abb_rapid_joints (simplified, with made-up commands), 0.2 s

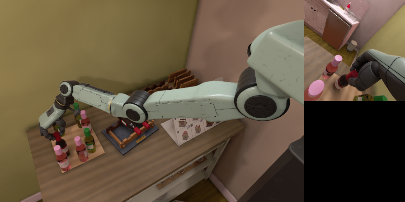R joints -40 52 36 33 -69 -64, 566 561 187, 0 0 -100, -13 99 0, 19, tips 20 37 148, 31 75 150, 8 74 150, -14 51 68. Torso joints 833. Base. Camera -141 429 1012, 63 -34 -70, -42 -91 6
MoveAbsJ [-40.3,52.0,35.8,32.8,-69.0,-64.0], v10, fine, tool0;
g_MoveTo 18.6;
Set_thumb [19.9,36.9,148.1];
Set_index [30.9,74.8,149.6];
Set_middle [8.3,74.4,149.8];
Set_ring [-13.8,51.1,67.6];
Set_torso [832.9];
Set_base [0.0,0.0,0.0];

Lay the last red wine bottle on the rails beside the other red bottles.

MoveAbsJ [-40.5,50.1,39.8,31.3,-69.0,-59.8], v80, fine, tool0;
g_MoveTo 3.6;
Set_thumb [22.7,65.0,138.1];
Set_index [28.4,60.1,144.6];
Set_middle [7.5,60.2,143.6];
